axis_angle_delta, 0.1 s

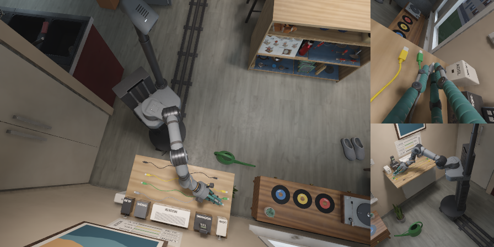R 806 -68 36, 84 23 -49, 48 13 87, 18. Base. Camera 567 -62 1368, -23 13 -96, 66 75 -6

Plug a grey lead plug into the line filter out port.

position: 0.3 0.2 0.8; rotation: -0.01 0.00 -1.00 6.7; gripper: 0.0
base: 0.0 0.0 0.0
